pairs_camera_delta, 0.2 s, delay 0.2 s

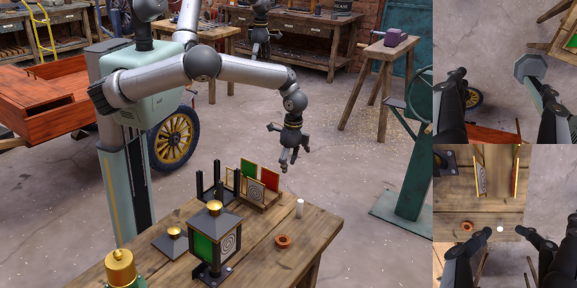R 250 68 1241, 2 86 51, 58 -43 69, 41, tips 0 -33 145, 23 102 129, 0 26 146, -23 102 129. L 188 -372 1608, 1 87 49, -43 45 -78, 126, tips 0 76 145, 23 -74 147, 0 -74 147, -23 -74 147. Base. Camera 870, -1 -87 -50

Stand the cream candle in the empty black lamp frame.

R: position x=+16 y=+37 z=-7 rotation rx=+0.2 ry=+2.2 rz=+0.9 grip=-7 thumb thumb_x=+0 thumb_y=+3 thumb_z=+0 index index_x=+0 index_y=+1 index_z=+0 middle middle_x=+0 middle_y=+1 middle_z=+0 ring ring_x=+0 ring_y=+1 ring_z=+0 | base forward=+0 left=+0 turn_left=+0.0
